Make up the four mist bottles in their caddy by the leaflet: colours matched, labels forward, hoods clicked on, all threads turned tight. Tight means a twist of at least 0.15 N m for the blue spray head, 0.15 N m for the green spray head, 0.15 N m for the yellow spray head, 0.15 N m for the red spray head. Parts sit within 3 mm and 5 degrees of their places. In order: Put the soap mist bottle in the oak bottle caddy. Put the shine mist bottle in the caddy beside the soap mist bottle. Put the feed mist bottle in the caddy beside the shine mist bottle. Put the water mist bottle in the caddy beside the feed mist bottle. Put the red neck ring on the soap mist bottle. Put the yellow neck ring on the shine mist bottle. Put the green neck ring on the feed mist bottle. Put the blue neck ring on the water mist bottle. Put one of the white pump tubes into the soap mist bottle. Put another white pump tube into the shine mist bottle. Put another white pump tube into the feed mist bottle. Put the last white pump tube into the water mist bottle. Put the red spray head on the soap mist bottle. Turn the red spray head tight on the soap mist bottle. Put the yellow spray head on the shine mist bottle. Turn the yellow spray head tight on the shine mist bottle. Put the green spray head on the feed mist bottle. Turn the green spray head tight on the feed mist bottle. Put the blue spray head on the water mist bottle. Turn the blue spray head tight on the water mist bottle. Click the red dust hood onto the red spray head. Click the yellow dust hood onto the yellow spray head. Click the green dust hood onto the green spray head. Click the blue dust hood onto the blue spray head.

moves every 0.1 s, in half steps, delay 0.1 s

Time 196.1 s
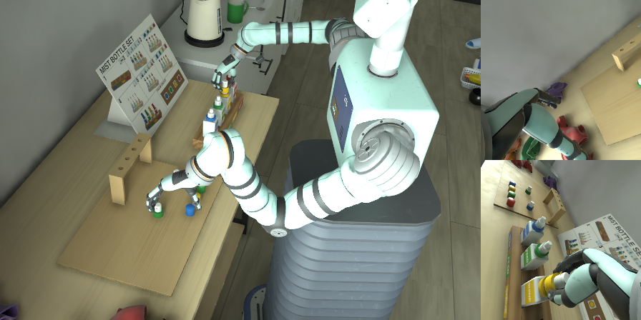C541 R504745627502600500403502475023t510520604i521555605m505556605e597687631 L480704444500600500600500502080t513510603i518411604m503411605e539720456

R501502496500606503500
R500500497500606503500t505516496
R500500497502608501500e480582464
R500500497502608501500
R500500497502606501500
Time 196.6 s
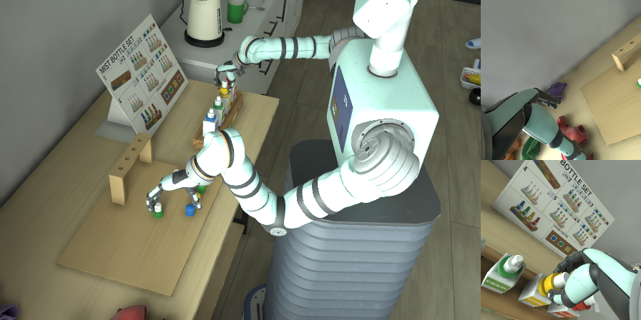C541 R504745627500600499427501568023t511520604i520555605m505556605e595703624 L480704444500600500600500502080t513510603i518411604m503411605e539720456

R498500499503606500500
R500500500503608500500
R498498499503606500500t505516496e394604376
R497496500502606501500e369600327
R498498499501606498500e351560310
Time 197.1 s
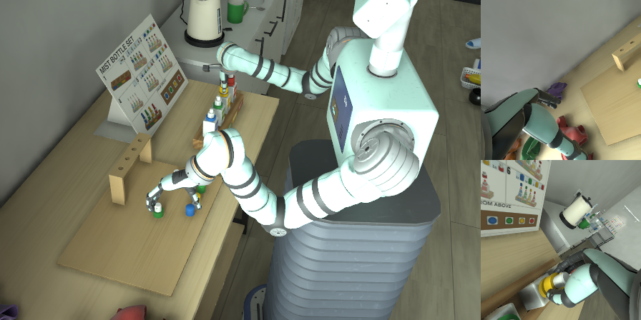C541 R503745628497600499519501598023t512520604i520556605m505556605e569728595 L480704444500600500600500502080t513510603i518411604m503411605e539720456

R505500494501608496500e347506335
R506500492501606496500e358462379
R505500494502598497500e376440418
R502500494504560495500e425454459
R501500496502520497500
